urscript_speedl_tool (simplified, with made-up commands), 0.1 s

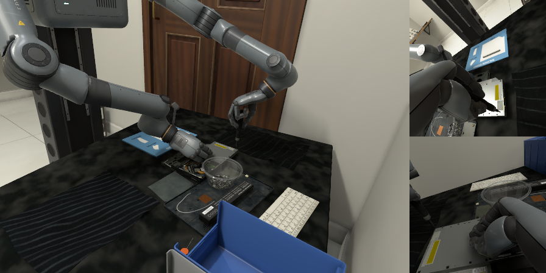R 40 427 750, 64 63 45, 58 -1 -82, 0, tips 17 38 122, 24 50 125, 6 44 71, -13 40 63. L 152 335 813, -7 100 -6, 99 6 -11, 8, tips 16 -34 123, 24 -57 124, 6 -59 124, -14 -43 56. Base. Camera 960, 3 44 90, 100 -7 0

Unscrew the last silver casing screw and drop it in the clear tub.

right: speedl(in_tool([0.000, 0.000, 0.000, 0.00, 0.00, 0.00]), a=5)
right: rq_move(255)
right: set_thumb([0.000, 0.000, 0.000])
right: set_index([0.000, 0.000, 0.000])
right: set_middle([0.000, 0.000, 0.000])
right: set_ring([0.000, 0.000, 0.000])
left: speedl(in_tool([0.013, 0.001, 0.011, -0.01, -0.01, 0.10]), a=5)
left: rq_move(255)
left: set_thumb([0.000, 0.000, 0.000])
left: set_index([0.000, 0.000, 0.000])
left: set_middle([0.000, 0.000, 0.000])
left: set_ring([0.000, 0.000, 0.000])
set_base([0.000, 0.000, 0.00])
